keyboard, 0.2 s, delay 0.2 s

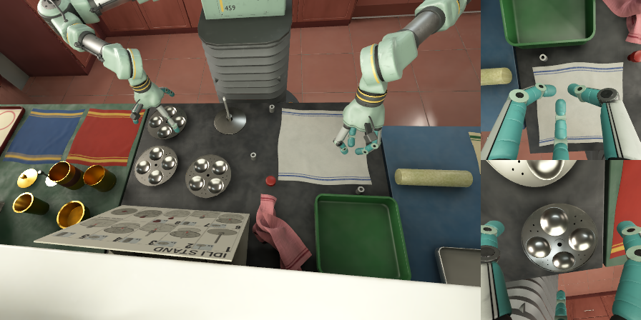R -367 695 541, 0 100 0, -69 0 73, 142, tips 0 -95 139, 82 47 139, -82 47 139. L 231 618 326, -4 95 -30, -93 -14 -34, 21, tips 0 21 145, 15 -9 144, -15 -9 144. Base. Camera 751, -11 89 44, 99 12 0

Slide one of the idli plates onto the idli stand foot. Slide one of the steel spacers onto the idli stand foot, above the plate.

L> d8 f12 s13 q1 z10
